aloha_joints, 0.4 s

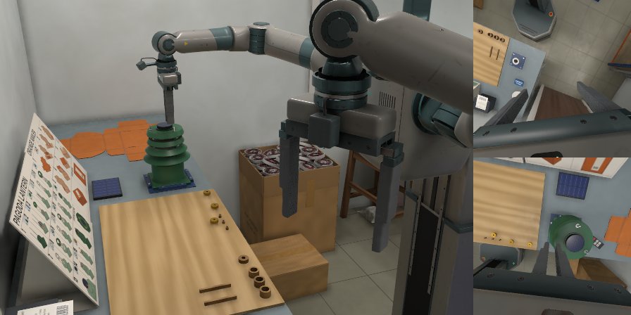R joints 107 75 -105 86 -86 91 9, 552 -615 264, 1 -1 -100, 4 -100 1, 17. L joints 126 72 -100 106 -72 110 -111, 477 477 439, 0 0 -100, -54 84 0, 128. Torso joints 765. Base. Camera 748 1001 770, -24 -90 -38, -96 27 -2
[2.201, 1.261, -1.738, 1.857, -1.258, 1.924, -1.930, 1.00, 1.869, 1.302, -1.841, 1.507, -1.510, 1.587, 0.157, 0.13, 0.765, 0.000, 0.000, 0.000]

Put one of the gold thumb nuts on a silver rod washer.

[2.200, 1.260, -1.738, 1.855, -1.259, 1.924, -1.930, 1.00, 1.777, 1.407, -1.888, 1.828, -1.571, 1.450, 0.378, 0.28, 0.764, 0.000, 0.000, 0.000]
